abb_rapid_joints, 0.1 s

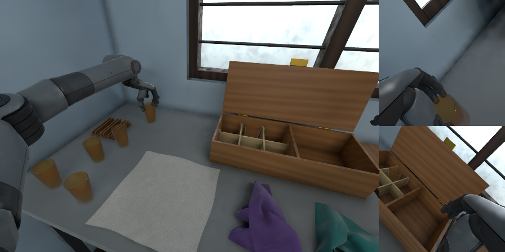R joints 74 103 -51 99 -75 72 -171, 529 -320 227, -1 0 -100, 99 17 -1, 96, tips 17 -13 122, 29 106 123, 6 107 125, -18 107 121. L joints 81 71 -73 66 103 -57 -9, 726 401 88, -1 1 -100, -94 33 1, 47, tips 16 -14 124, 26 -78 125, 6 -77 125, -13 -41 58. Torso joints 446. Base. Head 17 34. Camera 135 27 439, 79 24 -56, 30 -96 0
T_ROB_R: MoveAbsJ [73.6,103.4,-51.0,98.9,-75.4,71.7,-170.8], vmax, fine, tool0;
T_ROB_R: g_MoveTo 96.0;
T_ROB_R: Set_thumb [16.8,-12.7,121.9];
T_ROB_R: Set_index [29.1,106.0,123.5];
T_ROB_R: Set_middle [5.6,107.0,124.6];
T_ROB_R: Set_ring [-18.0,106.8,121.1];
T_ROB_L: MoveAbsJ [80.8,71.0,-73.2,66.0,102.7,-56.8,-8.5], vmax, fine, tool0;
T_ROB_L: g_MoveTo 46.8;
T_ROB_L: Set_thumb [16.3,-14.2,123.6];
T_ROB_L: Set_index [26.4,-78.3,124.9];
T_ROB_L: Set_middle [5.6,-76.7,124.7];
T_ROB_L: Set_ring [-13.4,-41.2,57.9];
Set_torso [446.2];
Set_base [0.0,0.0,0.0];
Set_head [17.2,34.4];

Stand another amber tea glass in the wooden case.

T_ROB_L: MoveAbsJ [82.8,71.0,-72.1,64.9,102.7,-59.8,-8.6], vmax, fine, tool0;
T_ROB_L: g_MoveTo 32.1;
T_ROB_L: Set_thumb [17.5,-29.8,121.6];
T_ROB_L: Set_index [25.5,-69.2,123.9];
T_ROB_L: Set_middle [5.6,-68.6,123.3];
T_ROB_L: Set_ring [-13.2,-41.2,57.7];
